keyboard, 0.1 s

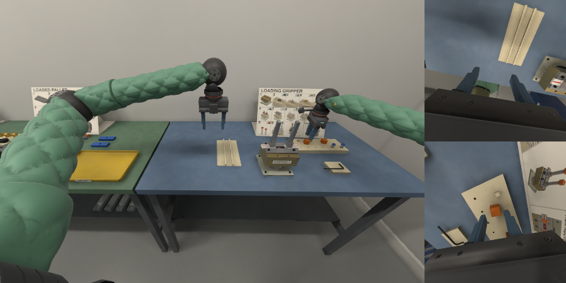R 540 433 660, 0 100 0, 19 0 98, 38. L 4 299 528, 0 100 0, 100 0 0, 68. Base. Camera 511, 0 58 81, 100 0 0

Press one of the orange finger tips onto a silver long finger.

R> f7
